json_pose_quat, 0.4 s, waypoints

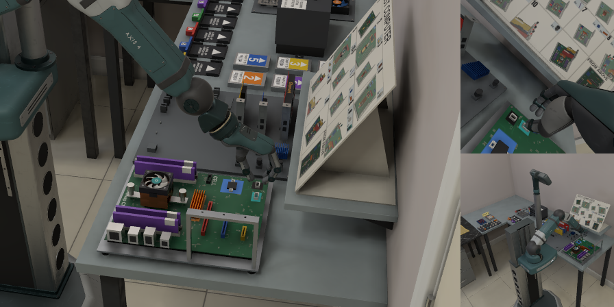R 40 685 67, 0 10 -99, -1 99 10, 16, tips 15 31 124, 24 62 125, 6 62 125. Base. Camera 1249 800 1040, -79 -12 -60, -16 99 2
{"arm": {"position": [0.040, 0.685, 0.067], "rotation": [0.000, -0.006, 0.999, 0.052], "gripper": 0.016, "thumb": [0.015, 0.031, 0.124], "index": [0.024, 0.062, 0.125], "middle": [0.006, 0.062, 0.125]}, "base": [0.000, 0.000, 0.000]}

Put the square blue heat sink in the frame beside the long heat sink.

{"arm": {"position": [0.039, 0.685, 0.067], "rotation": [0.002, -0.005, 0.999, 0.052], "gripper": 0.017, "thumb": [0.016, 0.030, 0.124]}, "base": [-0.099, 0.000, 0.000]}
